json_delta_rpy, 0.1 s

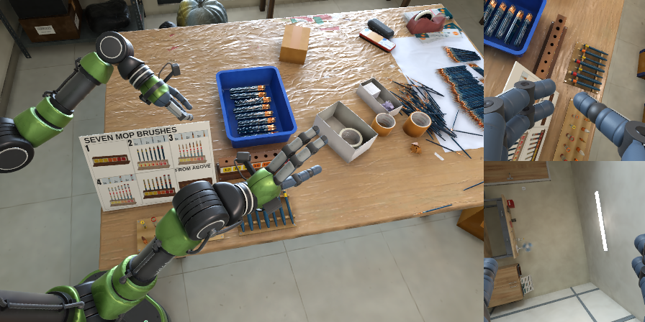R 598 -463 1393, 88 -41 26, -23 11 97, 126, tips 0 -75 146, 12 74 147, -12 74 147. L 650 -79 1191, 39 -41 -82, -51 -84 18, 17, tips 0 18 146, 12 -17 146, -12 -17 146. Base. Camera 241 -531 1912, 44 28 -85, 58 -81 3

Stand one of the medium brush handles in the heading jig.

{"left": {"position": {"x": 0.0, "y": -0.3, "z": 0.0}}, "base": {"forward": -1.5, "left": -19.0, "turn_left": 1.5}}
